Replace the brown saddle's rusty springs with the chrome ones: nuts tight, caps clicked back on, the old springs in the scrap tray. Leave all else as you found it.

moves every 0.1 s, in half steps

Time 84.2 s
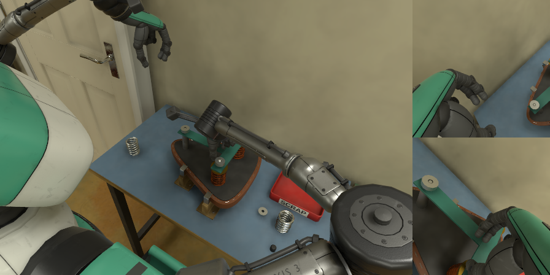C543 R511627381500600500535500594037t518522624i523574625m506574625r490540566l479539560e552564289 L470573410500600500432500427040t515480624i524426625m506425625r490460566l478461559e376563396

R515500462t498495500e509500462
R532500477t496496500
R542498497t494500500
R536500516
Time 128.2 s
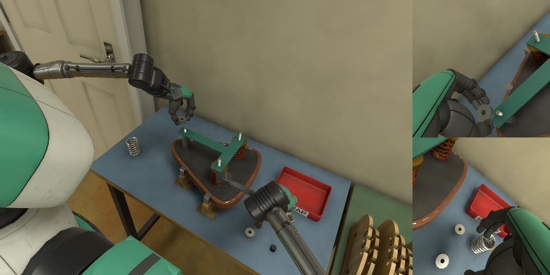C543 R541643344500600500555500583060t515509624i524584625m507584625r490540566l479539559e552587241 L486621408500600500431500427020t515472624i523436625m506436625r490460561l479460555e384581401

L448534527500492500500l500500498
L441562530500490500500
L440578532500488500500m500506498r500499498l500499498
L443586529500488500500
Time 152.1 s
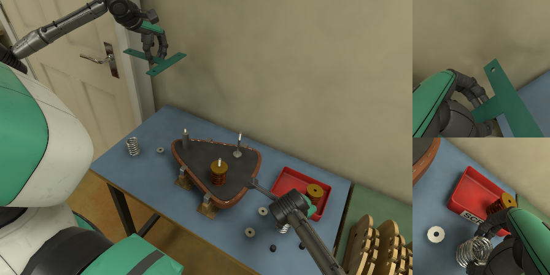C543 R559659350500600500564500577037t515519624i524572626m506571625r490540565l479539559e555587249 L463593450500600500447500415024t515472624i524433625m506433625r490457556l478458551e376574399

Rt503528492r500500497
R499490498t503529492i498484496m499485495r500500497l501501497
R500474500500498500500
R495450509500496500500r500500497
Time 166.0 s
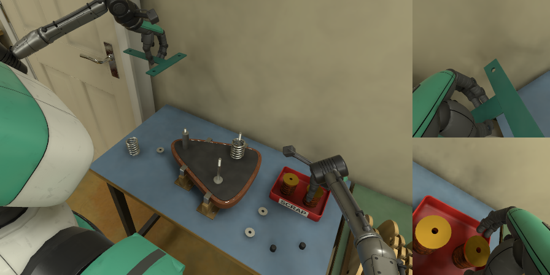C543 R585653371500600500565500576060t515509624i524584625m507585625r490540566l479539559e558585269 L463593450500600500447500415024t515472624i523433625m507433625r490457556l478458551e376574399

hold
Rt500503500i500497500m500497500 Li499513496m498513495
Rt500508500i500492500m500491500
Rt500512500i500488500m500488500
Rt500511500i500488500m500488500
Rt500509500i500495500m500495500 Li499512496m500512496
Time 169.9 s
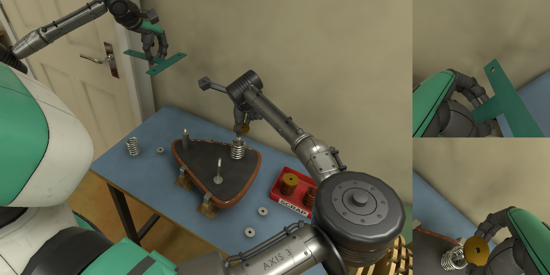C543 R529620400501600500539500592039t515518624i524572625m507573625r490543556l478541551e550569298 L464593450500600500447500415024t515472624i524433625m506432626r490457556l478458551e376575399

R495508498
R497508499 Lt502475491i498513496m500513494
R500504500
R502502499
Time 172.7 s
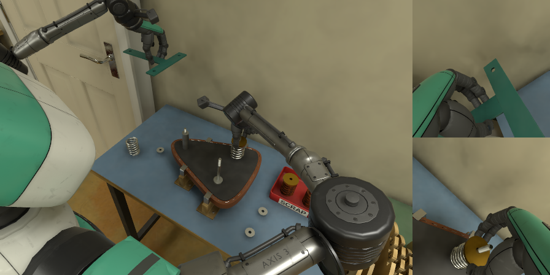C543 R529633400501600499539500592039t515518624i524572625m507573625r490543556l478541551e550574299 L464593450500600500447500415024t515472624i524433625m506433625r490457556l478458551e376575399

R499498498
hold
Rt501508499i500496499m500497499
Rt499500500i500500501m500499500
R499496498t500499500i500501500m500501500
Rt500498500i500502500m500502500
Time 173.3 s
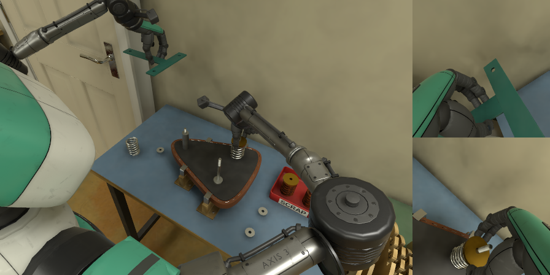C543 R529633400501600499539500592042t514516624i524573626m507574625r490543556l478541551e551574299 L463593450500600500447500415024t515472624i524433625m506433625r490457556l478458551e376575399

R499486498t500498500m500502500
R499470498t500498500i500503500m500503500
R499452498t500493500i500509500m500508500r500498504l500500502
R499434498i500509500m500508500r500499503l500499503
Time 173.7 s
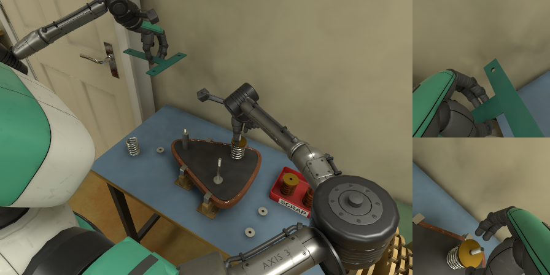C543 R529628400501600499539500592048t514514624i524577625m507578625r490543556l478541551e550572298 L463593450500600500447500415024t515472624i524433625m506433625r490457556l478458551e376575399

R490434502500498500500t501495500r500498507l501498506e494470500
R474454506498496501500m500503500
R449476512498492501500r500500504l500500503
R421496518500490500500r500500502l500500502
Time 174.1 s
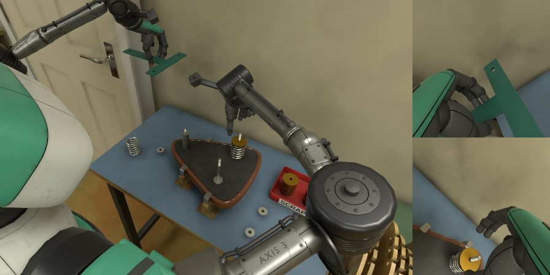C543 R524618401501600499536501593060t515509624i524584625m507584625r490541563l479539557e548567300 L463593450500600500447500415024t515472624i524433625m506433625r490457556l478458551e376574399

R401506522500488500500r500500502l500500502
R391514523500486500500e467494554
R389520524501486502500e463496553
R391522523503486501500r500499501e458500557
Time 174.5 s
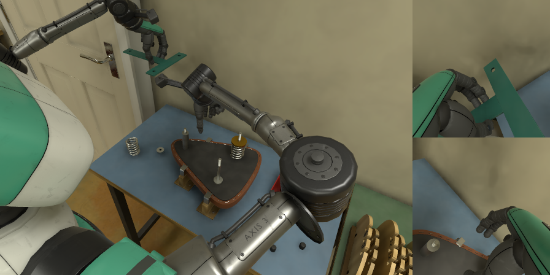C543 R499621407501600499526501597060t515509624i524584625m507584625r490541565l479539559e542567311 L463593450500600500447500415024t515472624i524433625m506433625r490457556l478458551e376575399

R391526523503486501500e455506556
R394530525500486500500e450510558
R394528525500486500500e444512559
R393534523501486502500e444518554
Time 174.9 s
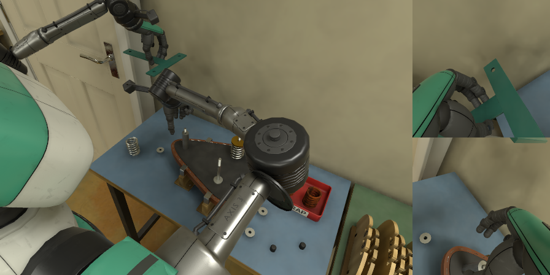C543 R477628412501600499516501599060t515509624i524584625m507584625r490540566l479539559e531569324 L463593450500600500447500415024t515472624i524433625m506433625r490457556l478458551e376575399

R394530525503486501500e442518549
R395538522503486501500e435522549
R397538521503486501500
R398544520500486500500e432544542
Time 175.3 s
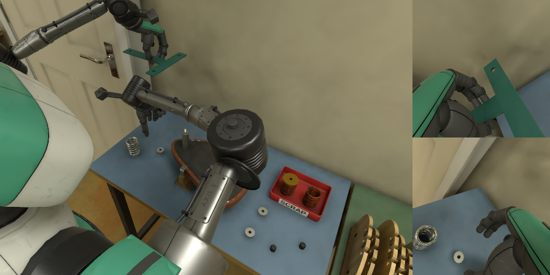C543 R455636418501600500506500600060t515509624i524584625m507584625r490540566l479539559e517573334 L463593450500600500447500415024t515472624i524433625m506433625r490457556l478458551e376575399

R405550520500486500500e435572538
R415556518501488502500e441588530
R436554512501490502500e452584519
R462546506503492501500e471568507
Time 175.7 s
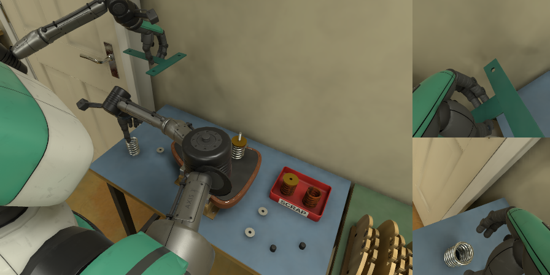C543 R438647421500600499497501600060t515509624i524584625m507584625r490540566l479539559e504589340 L463593450500600500447500415024t515472624i524433625m506433625r490457556l478458551e376575399

R484532502e487544501
R496514500e496520500
R500502500500500500500
hold
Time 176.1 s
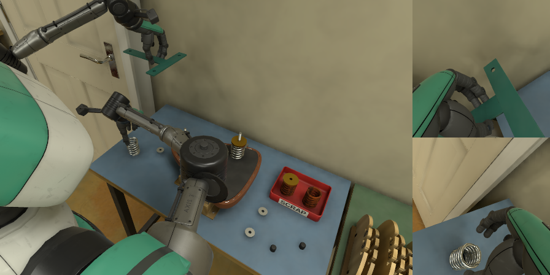C543 R437650422500600500496500600060t515509624i524584625m507584625r490540566l479539559e503594341 L464593450500600500447500415024t515472624i524433625m506433625r490457556l478458551e376574399

hold
R503510497
R505520496e505524496
R505532496e502538495
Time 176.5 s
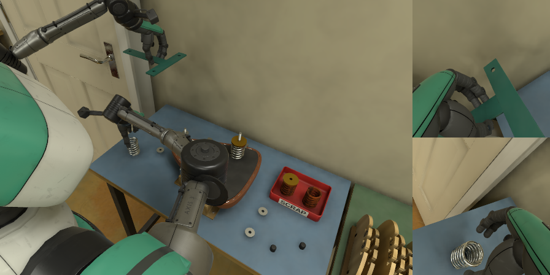C543 R438653421500600500496500600060t515509624i524584625m507584625r490540566l479539559e503596340 L463593450500600500447500415024t515472624i524433625m506433625r490457556l478458551e376575399

R503538497e498536494
R502534499e496526495
R499524498e496522495
R499514498
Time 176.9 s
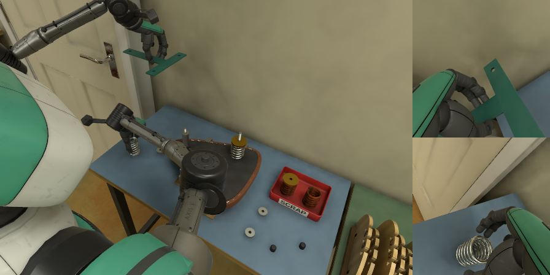C543 R438659421500600500496500600060t515509624i524584625m507584625r490540566l479539559e502603339 L463593450500600500447500415024t515472624i524433625m506433625r490457556l478458551e376574399

hold
hold
hold
Rt500505500i499495500m500495500
hold
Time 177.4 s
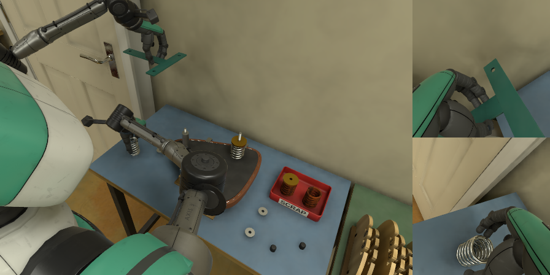C543 R438659421500600500496500600056t515511624i524581625m507582625r490540566l479539559e502604339 L463593450500600500447500415024t515472624i524433625m506433625r490457556l478458551e376574399

Rt500505500i500495500m500495500
Rt500504500i500495500m500495500
Rt500504500i500495500m500495500
Rt500504500i500495500m500495500
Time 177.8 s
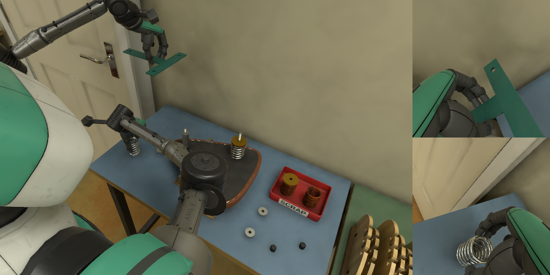C543 R438659421500600500496500600045t515516624i524575625m507576625r490540566l479539559e502603339 L463593450500600500447500415024t515472624i524433625m506433625r490457556l478458551e376574399

Rt500504500i500495500m500495500
Rt500504500i500495500m500495500
Rt500504500i500499500m500495500
R499498498t500499500m500498500
Rt500510498i499494499m500496498r500500499
Rt501521495i499489497m499491496r500500497l500500498
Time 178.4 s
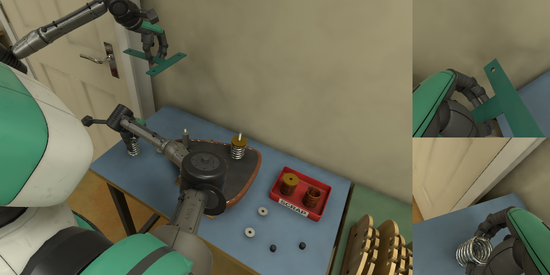C543 R438659421500600500496500600038t515519624i524572625m507571625r490540565l479539559e502603339 L463593450500600500447500415024t515472624i524433625m506433625r490457556l478458551e376574399

Rt501522495l501500497
Rt502520496i499490498r500500497
R500490500t502521496i499489498m500490498r500500497l501501498
R500474500t502521495r500500497l500500498
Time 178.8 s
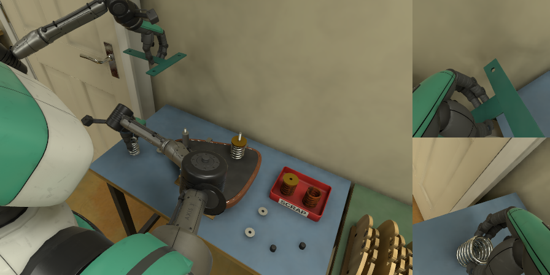C543 R438658421500600500496500600036t515520624i524572625m506571625r490540562l479540556e502603339 L463593450500600500447500415024t515472624i524433625m506433625r490457556l478458551e376574399

R510454492500502500500t502522495i499488497m500490497r500500497l500500498
R527440481500506500500m500489496r500500497l500500498
R546430469500510500500t502524494i498487497l500501498
R562428461500512500500t503527493i498486497m500488496r500501498l500501498
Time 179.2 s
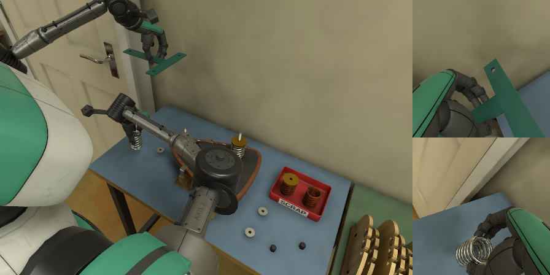C543 R444646417500600500501500600036t515520624i524571625m507570625r490540559l479540553e509599338 L463593450500600500447500415024t515472624i524433625m506433625r490457556l478458551e376574399

R572432454500512500500t503529492i498485496m499487495l500501498e573468473
R575438451499512498500r500501498e573468467
R576440449499512498500r499501499e571472461
R578442448498512501500l500501499e569476456
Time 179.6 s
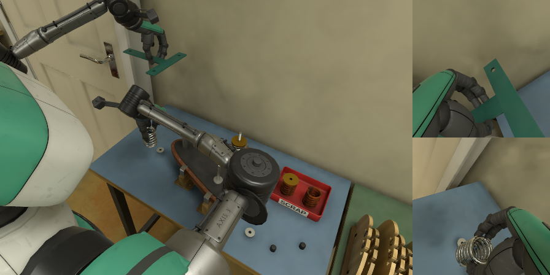C543 R460634407500600501510499600035t515520624i524571625m506570625r490541557l478541552e524593331 L463593450500600500447500415024t515472624i524433625m506433625r490457556l478458551e376574399

R580446447498512501500e567480452
R582448446499512498500r500502499e563480447
R582450446497512499500e560480444
R582450446498512501500e556480439
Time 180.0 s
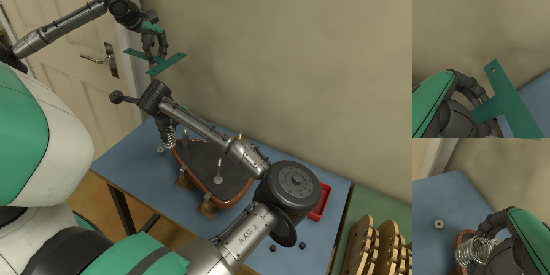C543 R477623396500600501518499598035t515520624i524571625m506570625r490543556l478542551e538589320 L464593450500600500447500415024t515472624i524433625m506433625r490457556l478458551e376574399

R583454444498512501500e554484434
R585454443499512498500e551484428 Lt503475491i497514496m500512495
R585458443499512498500e546486426
R585460443497510499500e541488424
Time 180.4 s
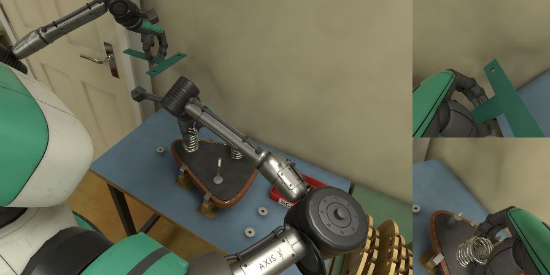C543 R495615384500600501527499596035t515520624i524571625m506570625r490543556l478542551e549586305 L463593450500600500447500415024t515472624i523433625m507433625r490457556l478458551e376575399

R584464446498510501500e536490422
R582472446500512500500e531492419
R568484454500510500500
R546496469497506499500
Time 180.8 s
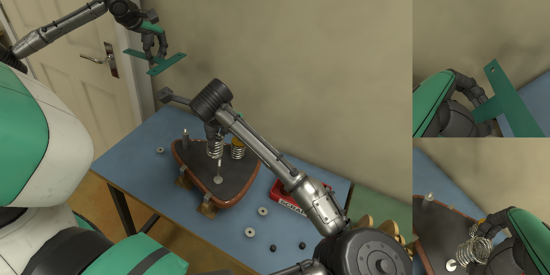C543 R509610375500600501533499594035t515520624i524571625m506570625r490543556l478542551e555585289 L464593450500600500447500415024t515472624i523433625m507433625r490457556l478458551e376574399

R524504484497504499500
R509504494
R501500497
hold
hold
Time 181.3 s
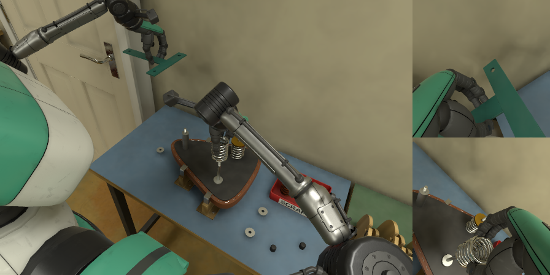C543 R512611373500600500535500594035t515520624i524571625m506570625r490543556l478542551e556585286 L463593450500600500447500415024t515472624i523433625m507433625r490457556l478458551e376574399

R501512497
R502530499
R502554499
R499572498
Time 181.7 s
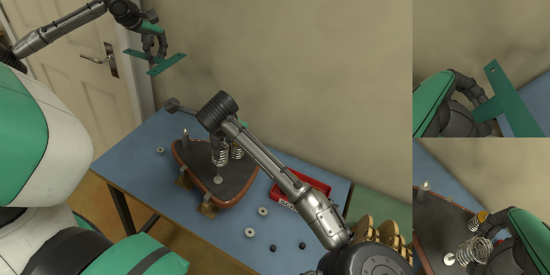C543 R513617373500600500535500594035t515520624i524571625m506570625r490543556l478542551e556588284 L463593450500600500447500415024t515472624i523433625m507433625r490457556l478458551e376574399

R499582498
R499582498
R499564498e499522492 Lt501475491
R499544498e500510494
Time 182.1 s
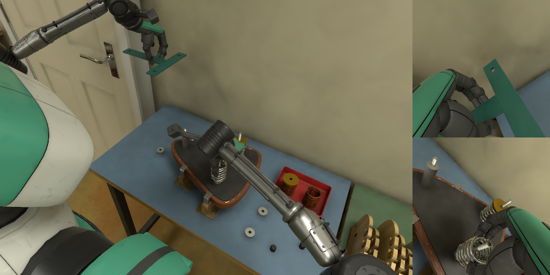C543 R512634373500600500535500594035t515520624i524571625m506570625r490543556l478542551e556595282 L464593450500600500447500415024t515472624i523433625m507433625r490457556l478458551e376575399

R499526498
R499516498
R499508498
Rm500489497
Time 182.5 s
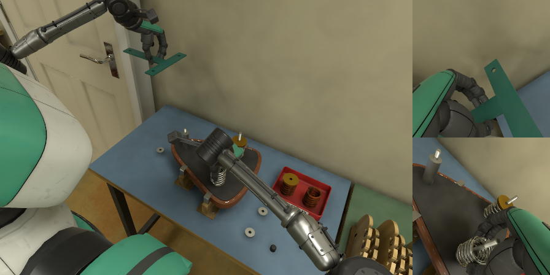C543 R512637373500600501535500594035t515520624i524570625m506569624r490543556l478542551e556595282 L463593449500600500447500415024t514472624i523433625m507433625r490457556l478458551e376574399

hold
hold
Rt501515497i499493499m500494499
Rt501500500i500499500m500499500
R502504499t500499500i500501500m500501500
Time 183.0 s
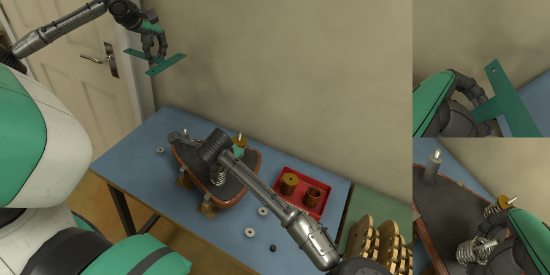C543 R512637373500600501535500594037t515518625i524571625m506570625r490543556l478542551e556595282 L463593449500600500447500415024t514472624i523433625m507432625r490457556l478458551e376574399

R500500500t500499500i500502500m500502500
R500482500t500499500i500503500m500503500
R499462498t500498500i500503500m500503500
R499436496t500494500i500509500m500509500r500499504l501498502
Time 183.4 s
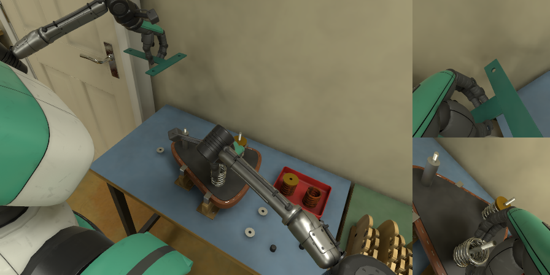C543 R513634373500600500535500594042t515516625i524574625m506573625r490543556l478542551e556594282 L464593450500600500447500415024t514472624i523433625m507432625r490457556l478458551e376574399

R497420497t500492500i500511500m500511500l500499503
R500420500t500494500i500508500r500498507l501498506 Lt504475491i499513496
R507434502500502500500l500499504
R527462502500504500500r500500503e503482492
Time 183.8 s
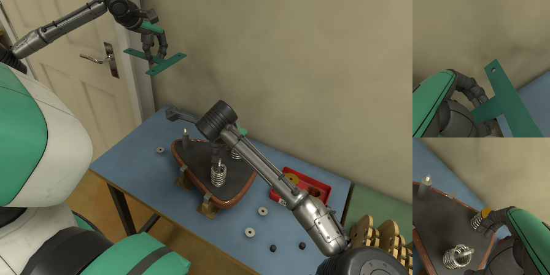C543 R513619373500600500535500594059t515509625i524584625m506583625r490541562l479540556e556589284 L463593450500600500447500415024t515472624i523433625m507433625r490457556l478458551e376574399

R551488504500506500500r500500502l500500502e505490479
R576512507500508500500r500500502e505502468
R591528507500512500500e504510466
R600538508500512500500t500501500r500500502l500500501e503512464
